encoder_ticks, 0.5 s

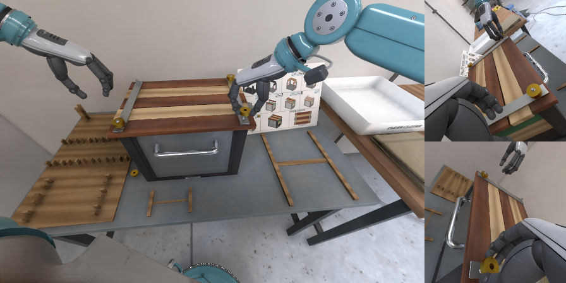R joints 110 14 -86 79 111 -63 -21, 513 61 308, 0 0 -100, 8 100 0, 21, tips 14 28 124, 25 63 126, 6 65 125. L joints 114 93 -78 102 118 -85 -37, 405 440 342, 1 0 -100, -64 77 0, 38, tips 15 -20 124, 24 -73 125, 6 -73 125. Torso joints 238. Base. Head 20 49. Camera 170 27 562, 62 23 -75, 35 -94 0
3303,2204,1072,2947,3306,1328,1804,21,14,28,124,25,63,126,6,65,125,3349,3108,1158,3206,3389,1078,1633,38,15,-20,124,24,-73,125,6,-73,125,238,0,0,2048,2278,2602

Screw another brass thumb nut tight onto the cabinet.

3297,2205,1070,2950,3302,1332,1804,7,17,41,121,23,56,123,6,60,123,3349,3108,1159,3206,3389,1078,1633,38,15,-20,124,24,-73,125,6,-74,125,238,0,0,2048,2277,2602
